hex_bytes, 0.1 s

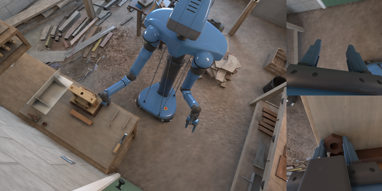R -285 1617 590, 0 100 0, -47 0 -88, 39. L 495 1465 312, -4 84 -55, -72 35 60, 60. Base. Camera 2443, 5 92 39, 100 -5 0

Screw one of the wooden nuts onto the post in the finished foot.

801805807800800800B078008008008008008005D6800800800
